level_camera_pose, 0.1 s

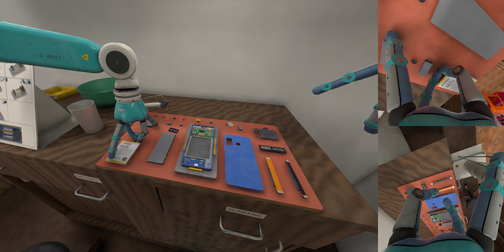R 275 104 144, -1 100 1, -97 0 -26, 16, tips 0 -15 123, 96 0 109, 0 15 123, -96 0 109. L -158 265 287, -4 100 -9, 90 0 -43, 0, tips 0 5 122, 89 0 115, 0 -8 122, -88 0 115. Base. Camera 291, 0 60 80, 100 0 0
R569526286499600501403500474016t500500500i500500500m500500500r500500500 L460566322496600491590500457000t500500500i500500500m500500500r500500500 B500500500

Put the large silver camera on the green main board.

Ri501500500r499500500 L460565322t500494497i497500502m500512493r505500503
